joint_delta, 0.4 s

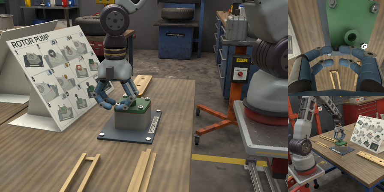R joints -20 26 114 0 40 -157, 771 167 79, 1 0 -100, -100 5 -1, 14, tips 18 -15 130, 18 15 131, -18 14 130, -18 -14 130. Torso joints 344. Base. Camera 554 924 405, 16 -92 -34, -98 -18 1

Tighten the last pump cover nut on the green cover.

R500503498501500520486t500516491i500478486m500478486r500522487 B500500500
